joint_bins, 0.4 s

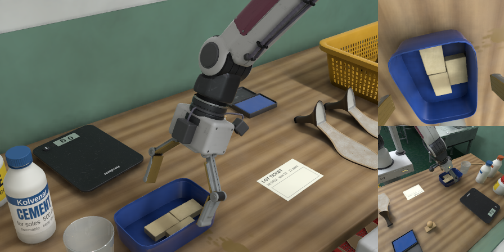R joints -34 32 110 44 32 -96, 410 384 55, -3 42 -91, -100 -6 0, 144. Camera -88 733 599, 67 -52 -53, -61 -80 1

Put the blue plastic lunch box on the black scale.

125 136 127 136 121 123 255
